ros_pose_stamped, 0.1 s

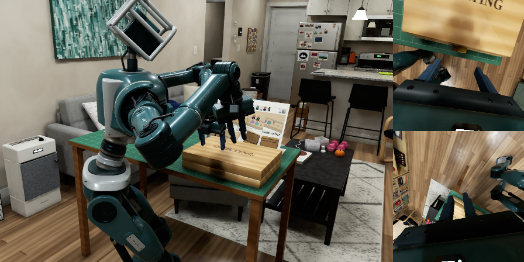R 322 -342 300, 30 13 -94, -95 5 -30, 22. L 336 -52 174, 22 23 -95, 70 -71 -1, 80. Base. Camera -38 -1190 594, 25 92 -29, 97 -25 3
right_pose: {position: {x: 0.3215, y: -0.3417, z: 0.2996}, orientation: {x: -0.686, y: 0.708, z: -0.057, w: 0.157}}
right_gripper: {position: 0.0217}
left_pose: {position: {x: 0.3359, y: -0.0516, z: 0.1737}, orientation: {x: -0.912, y: -0.375, z: -0.150, w: 0.065}}
left_gripper: {position: 0.0798}
base: {forward: 0.0000, left: 0.0000, turn_left: 0.000}

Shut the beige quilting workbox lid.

finished: true
